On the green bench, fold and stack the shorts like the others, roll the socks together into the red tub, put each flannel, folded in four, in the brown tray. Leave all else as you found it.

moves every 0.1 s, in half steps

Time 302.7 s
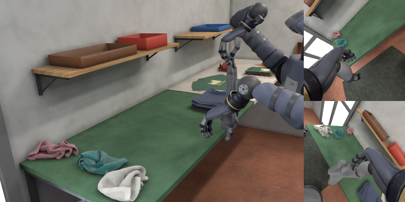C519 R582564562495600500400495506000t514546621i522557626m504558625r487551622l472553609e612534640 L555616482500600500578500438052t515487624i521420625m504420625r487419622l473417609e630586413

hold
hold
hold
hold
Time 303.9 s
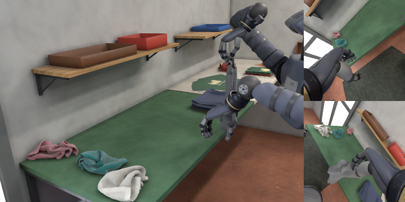C519 R582564562495600500400495506000t514546621i522557626m504558625r487551622l472553609e612534640 L555616482500600500578500438052t515487624i521420625m504420625r487419622l473417609e630586413

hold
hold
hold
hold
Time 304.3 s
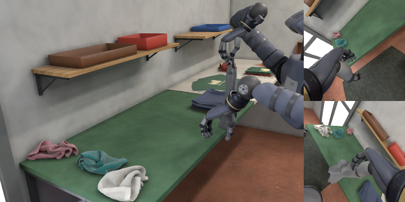C519 R582564562495600500400495506000t514546621i522557626m504558625r487551622l472553609e612534640 L555616482500600500578500438052t515487624i521420625m504420625r487419622l473417609e630586413

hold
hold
R503520503500500498500
R509538504
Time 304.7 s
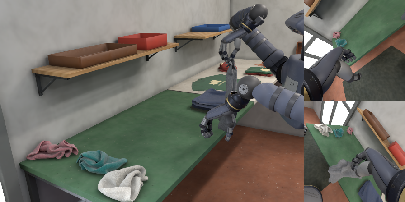C519 R583566563495600500400495506000t514546621i522557626m504558625r487551622l472553609e611534641 L555616482500600500578500438052t515487624i521420625m504420625r487419622l473417609e630586413

R509546506499500496500
R507546506499500496500
R507546506501500496500
R507546504501498496500
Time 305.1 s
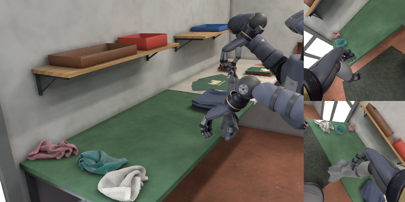C519 R585576564498600500400498506000t514546621i522557626m504558625r487551622l472553609e610537643 L555616482500600500578500438052t515487624i521420625m504420625r487419622l473417609e630586413

R505548503499498496500
R503550505499500496500
R501552504
R501552504e495508503
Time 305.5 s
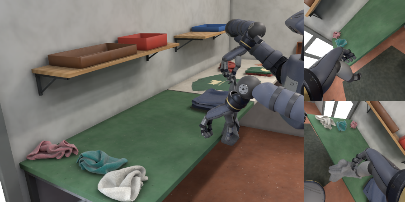C519 R585586565500600500400500506000t514546621i522557626m504558625r487551622l472553609e607541645 L555616482500600500578500438052t515487624i521420625m504420625r487419622l473417609e630586413

R502554502
R501554504
R501556504
R499558506
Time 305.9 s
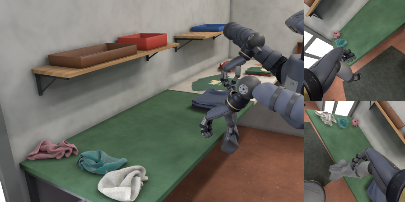C519 R586597566500600500400500506000t514546621i522557626m504558625r487551622l472553609e605544646 L555616482500600500578500438052t515487624i521420625m504420625r487419622l473417609e630586413

R497560503
R497560503
R497562503
R495564503e486518497
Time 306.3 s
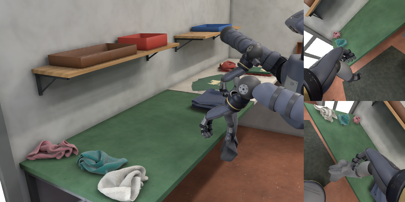C519 R585610567500600500400500506000t514546621i522557626m504558625r487551622l472553609e600550645 L555616482500600500578500438052t515487624i521420625m504420625r487419622l473417609e630586413

R491566504
R486566507
R482566508
R477566509
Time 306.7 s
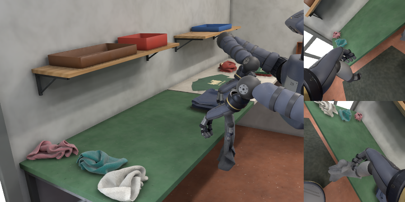C519 R582624569500600500400500506000t514546621i522557626m504558625r487551622l472553609e596557645 L555616482500600500578500438052t515487624i521420625m504420625r487419622l473417609e630586413

R473564510
R469562511
R462560512e496530509
R454560512
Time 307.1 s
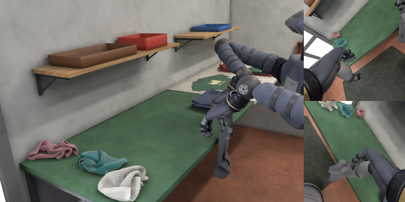C519 R574637571500600500400500506000t514546621i522557626m504558625r487551622l472553609e593566647 L555616482500600500578500438052t515487624i521420625m504420625r487419622l473417609e630586413

R448554511
R446548511
R466530507
R487512501
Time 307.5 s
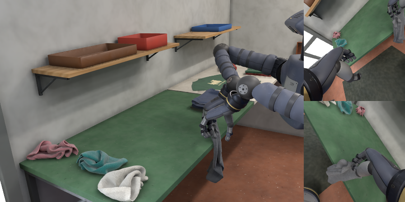C519 R566645573501600500400501506000t514546621i522557626m504558625r487551622l472553609e592573649 L555616482500600500578500438052t515487624i521420625m504420625r487419622l473417609e630587413

hold
hold
hold
R472510504
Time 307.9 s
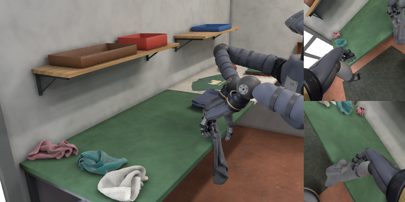C519 R565645573500600500400500506000t514546621i522557626m504558625r487551622l472553609e592573649 L555616482500600500578500438052t515487624i521420625m504420625r487419622l473417609e630587413

R447520507e501502504
R433522508e498502498
R429518505e495504493
R428516502e494506492
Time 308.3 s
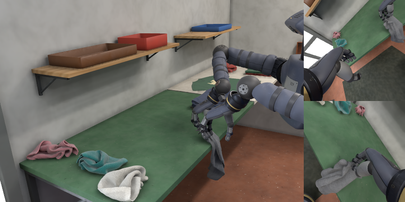C519 R551649574501600500400501506000t514546621i522557626m504558625r487551622l472553609e592575648 L555616482500600500578500438052t515487624i521420625m504420625r487419622l473417609e630586413

R426512502e491504486
R427510504
R429508505
R430508503
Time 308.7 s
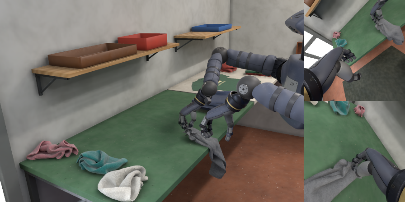C519 R535650575501600500400501506000t514546621i522557626m504558625r487551622l472553609e589577646 L555616482500600500578500438052t515487624i521420625m504420625r487419622l473417609e630586413

R432506503
R434504504e488500479
R434504504e489496477
R436504504
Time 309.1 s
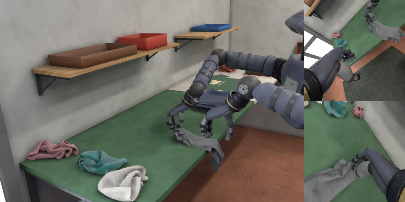C519 R521651576501600500400501506000t514546621i522557626m504558625r487551622l472553609e587578641 L555616482500600500578500438052t515487624i521420625m504420625r487419622l473417609e630586413

R438504503
R438504503
R440504503
R442504503
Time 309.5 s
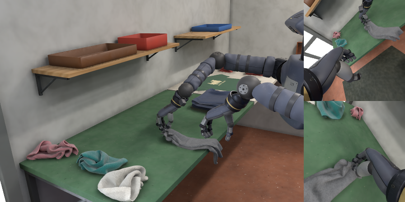C519 R508652577501600500400501506000t514546621i522557626m504558625r487551622l472553609e584582635 L555616482500600500578500438052t515487624i521420625m504420625r487419622l473417609e630587413

R444504504
R446506502501500504500e489504469
R446506502500500508500
R448504503500500510500
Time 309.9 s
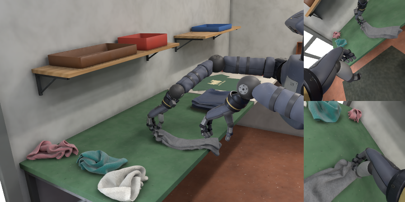C519 R496652577497600500400498506000t514546621i522557626m504558625r487551622l472553609e581584629 L555616482500600500578500438052t515487624i521420625m504420625r487419622l473417609e630587413

R452506504502500511500
R452506504501500513500
R454508502501500513500
R454508502500500510500
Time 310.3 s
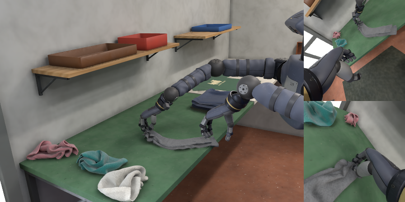C519 R487653578490600501401490506000t514546621i522557626m504558625r487551622l472553609e579589623 L555616482500600500578500438052t515487624i521420625m504420625r487419622l473417609e630587413

R454506502500500510500
R456508503500500510500
R456508503502500511500
R457508501502500511500
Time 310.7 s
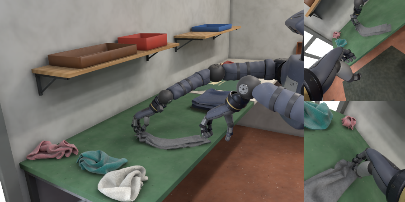C519 R476654579483599501402483505000t514546621i522557626m504558625r487551622l472553609e578594616 L555616482500600500578500438052t515487624i521420625m504420625r487419622l473417609e630587413

R459506499500500510500
R475506501
hold
hold
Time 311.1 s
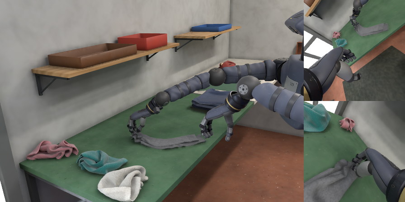C519 R472655579480598501402480506000t514546621i522557626m504558625r487551622l472553609e577597610 L555616482500600500578500438052t515487624i521420625m504420625r487419622l473417609e630587413

R500500500502500502500
hold
hold
R500498498501504506500e499478506
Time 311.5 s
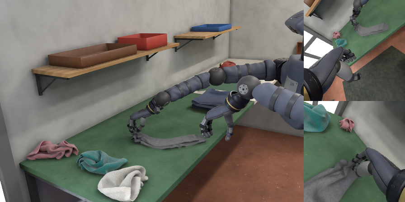C519 R472655579478598501403478506000t514546621i522557626m504558625r487551622l472553609e577597610 L555616482500600500578500438052t515487624i521420625m504420625r487419622l473417609e630587413

R505492497501508513500
R509488496502510517500
R510488494502512517500
R510490492502514519500
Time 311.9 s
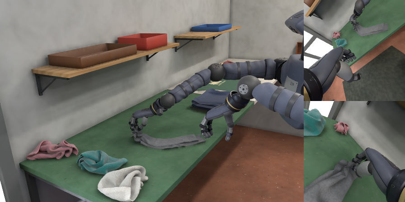C519 R473651578467594505407466513000t514546621i522557626m504558625r487551622l472553609e577592613 L555616482500600500578500438052t515487624i521420625m504420625r487419622l473417609e630586413

R512494492502514519500
R514498491503514521500
R515498489505514524500
R518500485507516524500e501518496
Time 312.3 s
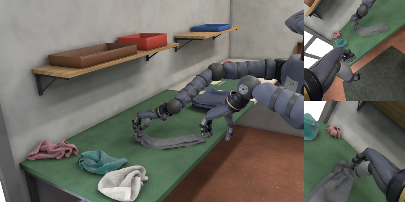C519 R476650576452587512415451521000t514547621i522557626m504558625r487551622l472553609e578592614 L555616482500600500578500438052t515487624i521420625m504420625r487419622l473417609e630586413

R520502484507516524500
R522504484507516524500
R520506484507514524500
R520508484509514523500
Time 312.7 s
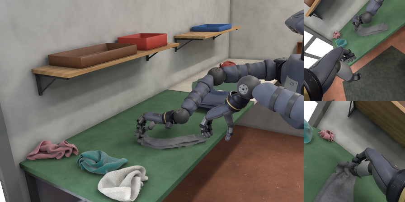C519 R480650573440577522428436527000t514547621i522557626m504558626r487551622l472553609e578597611 L555616482500600500578500438052t515487624i521420625m504420625r487419622l473417609e630586413

R520512486510514521500
R518514485508512518500t507533479e503534476
R515516489508510518500e505536479
R514518491507510516500e505534477
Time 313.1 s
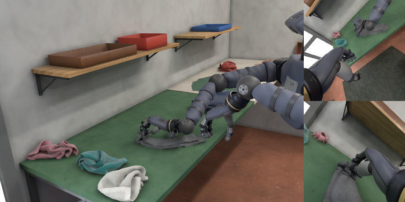C519 R483652571432566532440425528000t514547621i522558626m504559626r487551622l472553609e578604605 L555616482500600500578500438052t515487624i521420625m504420625r487419622l473417609e630587413

R512516490507510514500e506528473
R508512492504506509500l500499500
R503506497
hold
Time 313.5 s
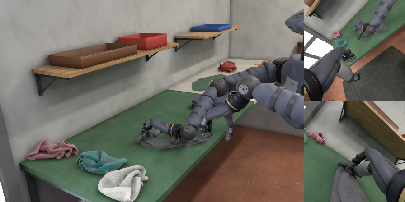C519 R485653570430562536446421529000t514547621i522558626m504559626r487551622l472552609e579609601 L555616482500600500578500438052t515487624i521420625m504420625r487419622l473417609e630586413

hold
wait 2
R498500500t507529482i497476489m500488494r500501500l500502500
R500498500500500498500t504514493i498486494m500493496r500504500l500505500e498498508
R505498495498500491500t502488502i499504498m500505499r500515501l499513500
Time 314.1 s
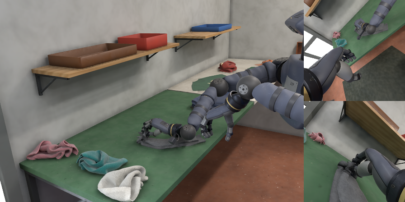C519 R484653570430562536445421529000t514547621i522558626m504559626r487551622l472553609e579609601 L555616482500600500578500438052t515487624i521420625m504420625r487419622l473417609e630586413

R512502490493500484500t502480503i499509499m500508499r500512500l500512500
R515502489490500481500t502478504i499510500m500509500
R514502491490500481500m500505501r500505499l501506500
R512502490490500481500t500495501i500502501r500504500l500504500
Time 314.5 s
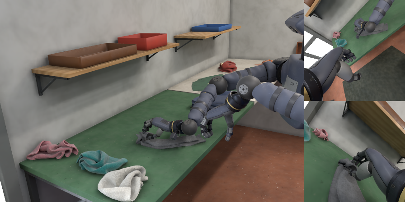C519 R487653568437571533437429533024t515528624i521566625m504567625r487564622l472566609e579607605 L555616482500600500578500438052t515487624i521420625m504420625r487419622l473417609e630586413

R513504489490500481500t500501500l500503500
R515504489490500479500i500499500
R514504491490500479500
R513502489490500481500
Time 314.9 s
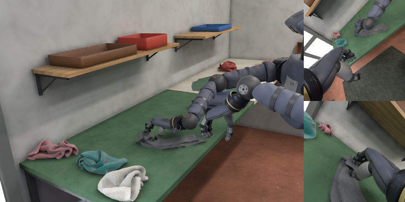C519 R491654566450583526427444538025t515526625i521567626m504567626r487567622l472569609e578605607 L555616482500600500578500438052t515487624i521420625m504420625r487419622l473417609e630586413

R513502489490500481500
R515504489490500481500
R514504491490500481500
R512504492490500481500e497484505
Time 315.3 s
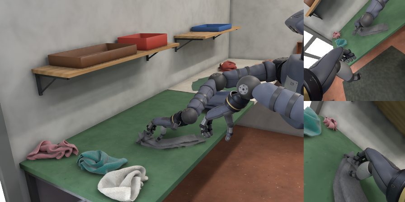C519 R495655563462590520420457542025t515527625i521567626m504567626r487567622l472569609e578604608 L555616482500600500578500438052t515487624i521420625m504420625r487419622l473417609e630586413

R512502490490500481500t500497500i500503500m500503500r500503500l500503500
R514488493492496482500
R513472495492492482500i500503500r500503500l500503500
R510460502492490482500t500494500i500506500m500506500r500506500l500506500
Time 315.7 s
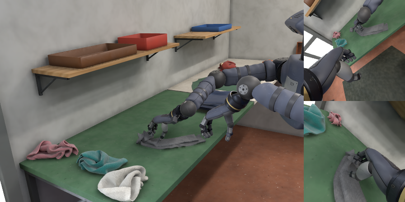C519 R498652562474596513414471542030t515524625i521570626m504570626r487570622l472572609e578600611 L555616482500600500578500438052t515487624i521420625m504420625r487419622l473417609e630586413

R505460507493492484500l500506500
R501474504496494491500
R500494500
hold
